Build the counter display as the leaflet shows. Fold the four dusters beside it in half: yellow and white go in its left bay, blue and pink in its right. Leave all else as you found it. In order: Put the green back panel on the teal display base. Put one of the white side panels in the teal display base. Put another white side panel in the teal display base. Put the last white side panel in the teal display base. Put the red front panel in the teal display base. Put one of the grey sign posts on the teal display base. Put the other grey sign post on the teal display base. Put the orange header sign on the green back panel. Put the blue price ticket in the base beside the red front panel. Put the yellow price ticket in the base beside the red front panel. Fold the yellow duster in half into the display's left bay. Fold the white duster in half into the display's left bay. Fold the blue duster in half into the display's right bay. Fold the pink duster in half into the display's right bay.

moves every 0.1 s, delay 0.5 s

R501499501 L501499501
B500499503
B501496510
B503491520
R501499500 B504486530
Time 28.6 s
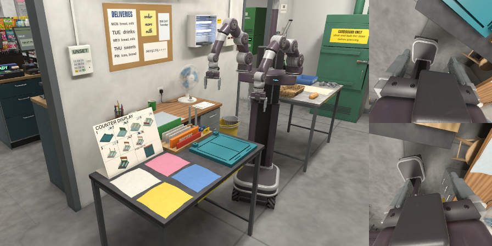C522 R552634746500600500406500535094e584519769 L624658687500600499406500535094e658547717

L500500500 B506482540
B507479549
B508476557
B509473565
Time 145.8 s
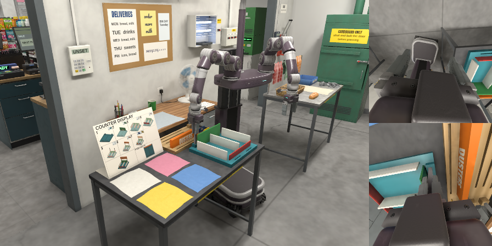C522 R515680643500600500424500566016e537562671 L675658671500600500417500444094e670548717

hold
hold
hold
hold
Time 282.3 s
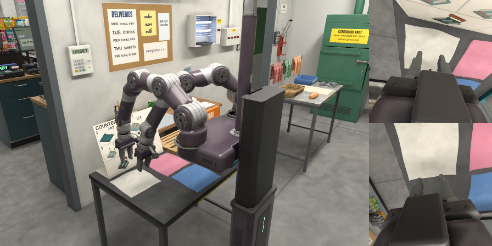C522 R445682541482597515566501575040e499572543 L420684563499600501566500576040e451568537

R502520499 L502520501501501501500
R502515500 L502515500
R501512500 L501512500
R501508500 L501507500500500500500
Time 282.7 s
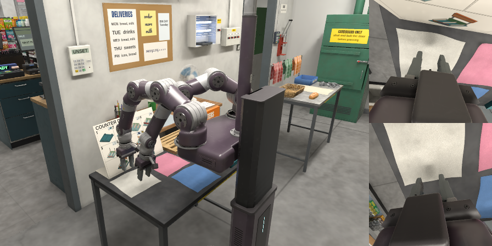C522 R445696540483597516569500572040e496584542 L420698564500600500569500573040e449580539

R502505500 L501504500
hold
L501500500
hold
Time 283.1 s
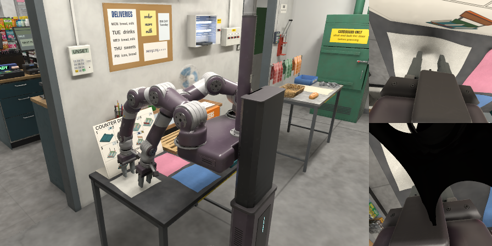C522 R445705540483597516569500572040e496593541 L421707564500600501569500572040e448589540

R501499500
hold
R501500500 L501500500
R500502500 L501501500
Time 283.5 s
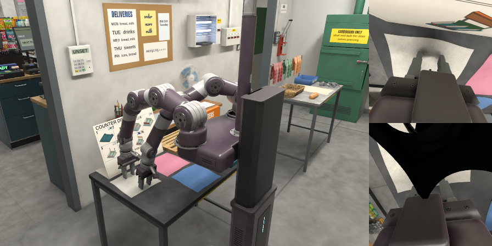C522 R445707540483597516569500572040e496596541 L421709564500600501569500572040e448592540

R500502501500501500500 L501501500
R500502501 L501501500
R500502500 L501502500501500501500
R501502500
R501501500500500500500
L501501500
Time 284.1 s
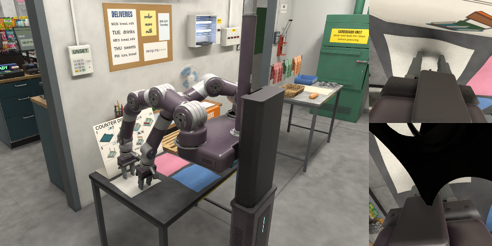C522 R445708540483597516570500572040e496596541 L421709564500600501569500572040e448592540

hold
hold
R501501500500500500490 L501501500500500500492
R501501500500500500490
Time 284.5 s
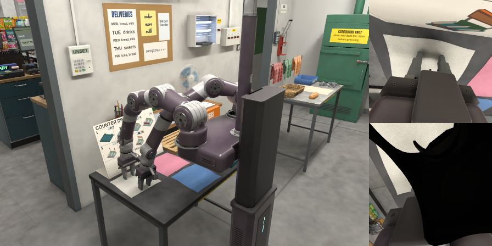C522 R444708540483597516570500571040e495598541 L421710564499600502569500572040e448593540

hold
R501501501500500500503 L502501500
R501501501500500500497 L502501500500500500494
hold
R502501500
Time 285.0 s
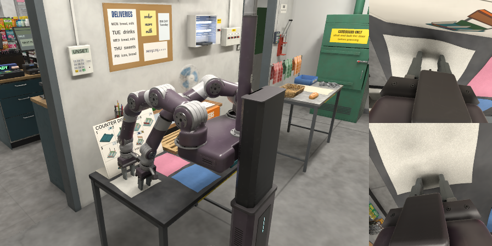C522 R444708540483597516570500571033e495598541 L420710564499600501569500572034e448593540

hold
R502501500500500500490 L502501500500500500493
R502501500500500500490
R502501501500500500504
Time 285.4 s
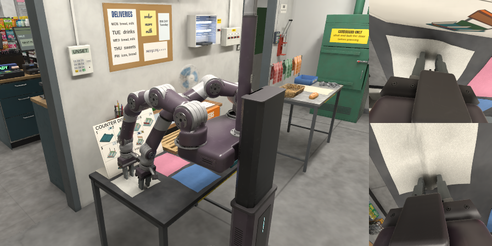C522 R444708540483597516570500571028e495598542 L420710564499600501569500572027e448593540

hold
hold
R501501500501500500490 L502501500500500500493
R502501500501500500490
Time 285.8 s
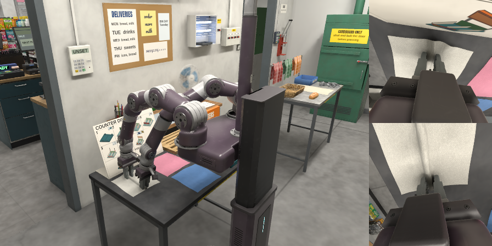C522 R444708540483597516570500571018e495598541 L420710564499600501569500572021e448593540

R502501500500500500490
R502501501500500500503
hold
hold
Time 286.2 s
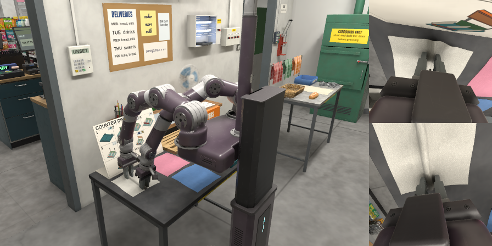C522 R444708540483597516570500571022e495598542 L420710564499600501569500572021e448593540

R501501500500500500494 L501501499500500500495
hold
hold
hold
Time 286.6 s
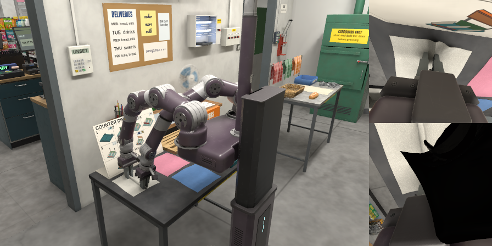C522 R444708540483597517570500571015e495598541 L421710565499600501569500572014e448593540

R502501501500500500495 L502501500500501500495
R502501501500500500495 L502501500500501500495
L501501500500500500500
hold
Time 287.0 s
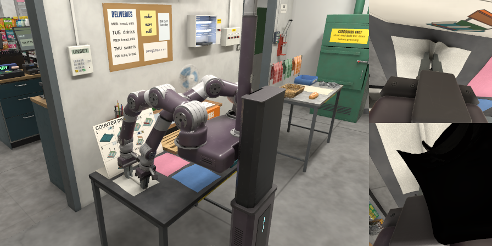C522 R444708540483597517570500571010e495598541 L421710564499600501569500572010e448593540

hold
R502500500 L502499500
R502498500 L502497500
R502494501 L501494500
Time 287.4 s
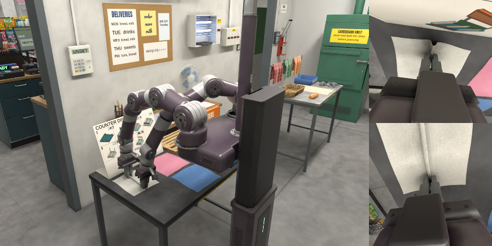C522 R444708540483597517570500571008e495598541 L420710564499600501570500572008e448593540

R501490501 L501490499
R501488500 L502488499
R501486500 L502486500
R501485500 L502485500
R501483500 L501483500
R501480500 L501481500
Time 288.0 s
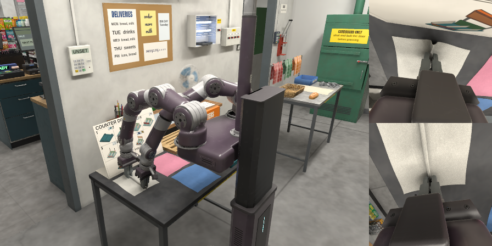C522 R444707540483597517570500571008e495597541 L420709565499600501570500572008e448592540

R501478500 L501479500
R501477501 L501477500
R502477501 L501477500
R502478501 L501478500
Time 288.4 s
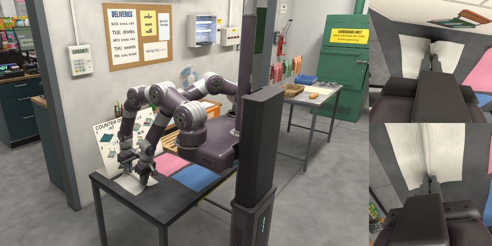C522 R444702540483597517570500571008e496592541 L421704564499600501570500572008e448586540

R502478501 L502478500
R502477502 L502477501
R504476503 L503476502
R506474506500499500500 L505474504500499500500
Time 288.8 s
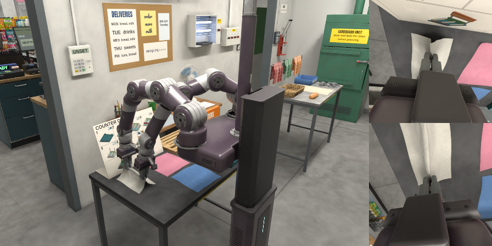C522 R444693540483597517570500571008e496584542 L421695564499600501570500572008e449579539

R508472508500498500500 L507472506500498500500
R509471510500498499500 L508471508500498500500
R510472511500498499500 L508471508500498499500
R509475510501498500500 L508474508500498499500
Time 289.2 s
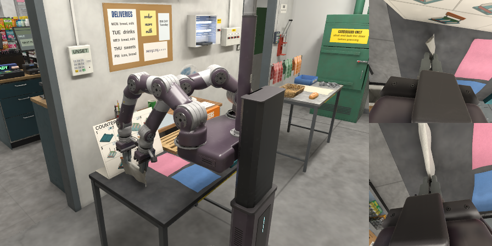C522 R444684541483597517570500571008e498575542 L421686564499600501570500572008e451571538

R508479508501498500500 L507478507500498500500
R506485506 L505484504
R504490504 L504490503499499500500
R502495502 L503495502
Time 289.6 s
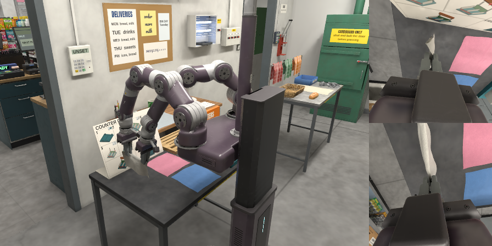C522 R447672544483597516568500573008e502564545 L423675567498600502568500573008e455561537

L501498501
hold
hold
hold
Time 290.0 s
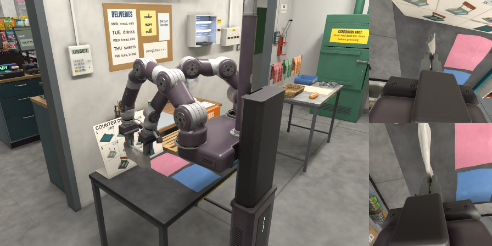C522 R450664547482597516566500575008e506556548 L425665569499600502566500575008e458555536

hold
R502499500
hold
hold
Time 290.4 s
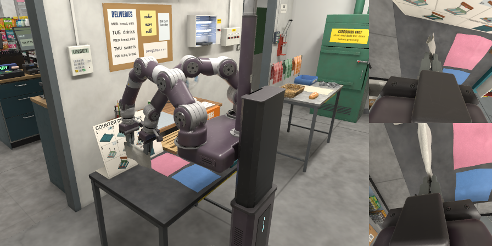C522 R450663548483597516566499575008e506555548 L425664570499600501566500575008e459555537

hold
hold
hold
hold
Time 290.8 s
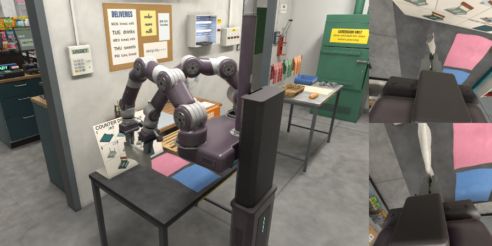C522 R450663548483597516566499575008e506555548 L426664570499600501566500575008e459555537

hold
hold
hold
hold
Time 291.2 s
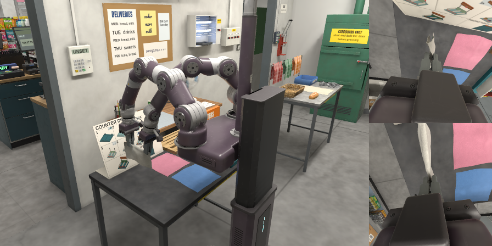C522 R451663548483597516566499575008e506555548 L426664570499600501566500575008e459555537

B499497500
B496490500
B492482500
B487473500
B484464499
B481456499
B478450500
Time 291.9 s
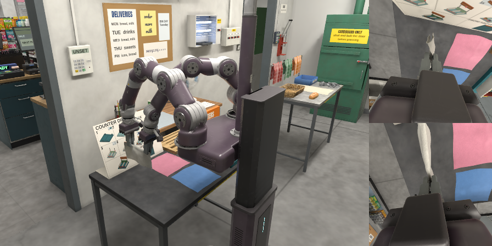C522 R451663548483597516566499575008e507555548 L426664570499600501566500575008e459555537

B475445500
B474441499
B473439499
B472437499
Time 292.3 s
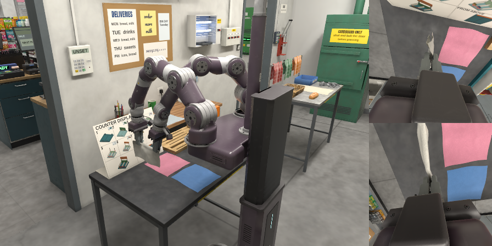C522 R464663554483597516567499575008e518555553 L439664576499600501566500575008e470554542

B471436500
B472436500
B473439499
B474442499
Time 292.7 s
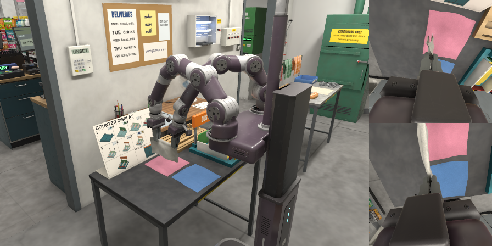C522 R487663566483597516567499575008e540555564 L463664588499600501566500575008e492554553

B476447499
B479452500
B482459500
B485467500
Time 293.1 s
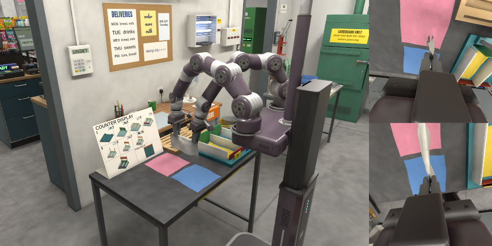C522 R515662579483597516567500575008e567555577 L490664601499600501566500575008e519555565

B489475499
B493483500
B497492500
hold
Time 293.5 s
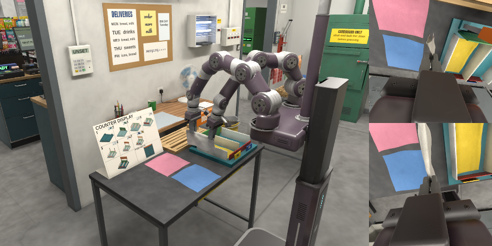C522 R537662589482597516567500574008e590555587 L512664611499600501566500575008e542555576

hold
L500499498
hold
hold
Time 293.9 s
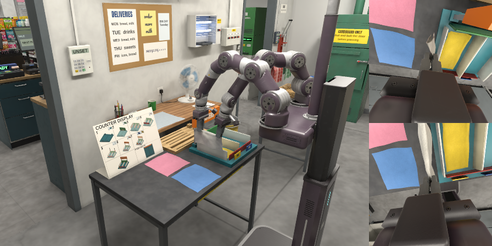C522 R547662594482597516567500574008e601556593 L522664616499600501566500575008e554555582

hold
hold
hold
hold
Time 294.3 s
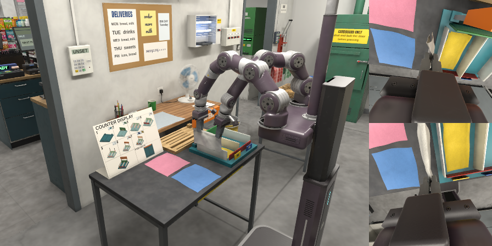C522 R546663593483597516567499574008e602555593 L521664615499600501566500575008e554555582

hold
hold
hold
hold
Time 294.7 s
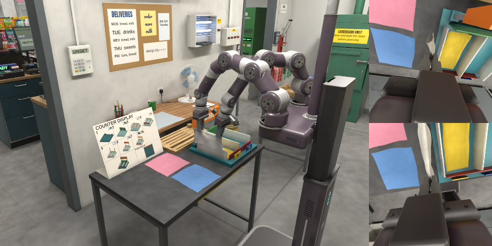C522 R546663594483597516567499574008e602555593 L521664616499600501566500575008e554554582

hold
hold
hold
R503499502 L503499502
R506500506 L506500506
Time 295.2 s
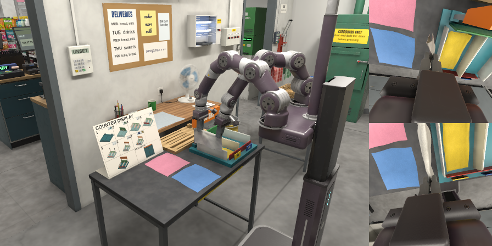C522 R546663594483597516567499574008e602555593 L521664616499600501566500575008e554554582

R510500511 L510500511
R514501516 L514501516
R518502520 L517502520
R519504521 L518504521
R515509517500499500500 L515510517
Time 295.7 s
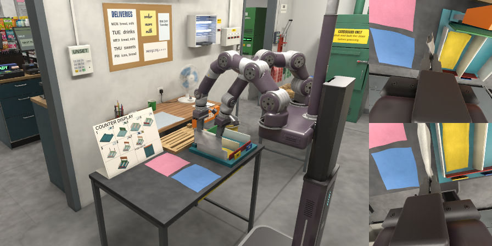C522 R547663594483597516567499574008e602555593 L522664616499600501566500575008e554554582

R510516511 L511517511
R507520506 L506520506501499500500
R505521503 L504522503
R505521503 L504521503
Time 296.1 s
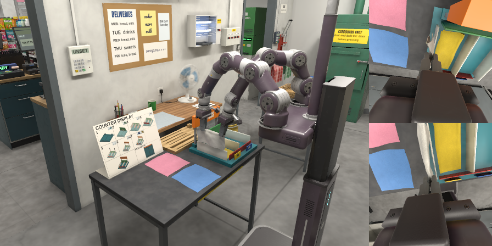C522 R552664601482597516567500574008e604553597 L527665623499600501566500575008e557556586

R506520504 L506519504
R507517506 L507516507
R508513507 L508513508
R509510508 L508511508
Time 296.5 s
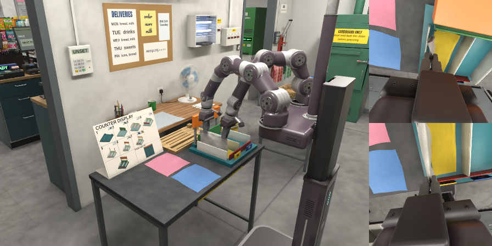C522 R556671606483597516566499575008e604556600 L531673628499600501566500575008e559562591

R509510508 L508510508
R509510509 L509510508
R509510509 L509509509
R509510508 L509510509
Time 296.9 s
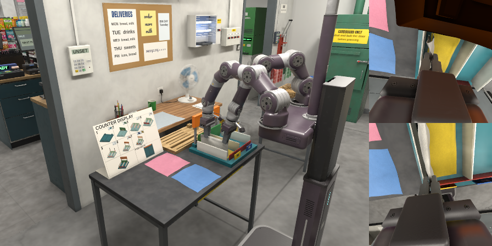C522 R558680608483597516566499575008e602563601 L533681630499600501566500576008e559568594

R509510508 L509510509
R509510509 L509510508
R509510508 L508510508
R509510508 L508510508
